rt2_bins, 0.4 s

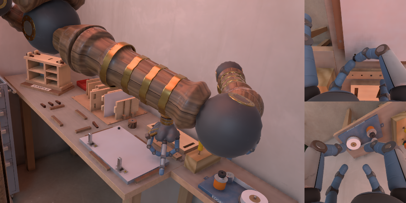R 625 -477 294, 28 -12 -95, 93 29 23, 70, tips 0 -45 179, 45 0 179, 0 45 179, -45 0 179. L 643 -129 40, 0 0 -100, -72 70 0, 7, tips 0 13 163, 132 0 169, 0 -13 163, -132 0 168. Base. Camera -194 -890 822, 63 66 -41, 75 -66 10

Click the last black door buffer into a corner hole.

0 128 128 128 128 128 128 164 128 128 128 128 128 128 128 128 128 128 128 128 128 128 123 128 128 128 255 128 128 128 128 128 128 128 128 128 128 128 128 128 128 128
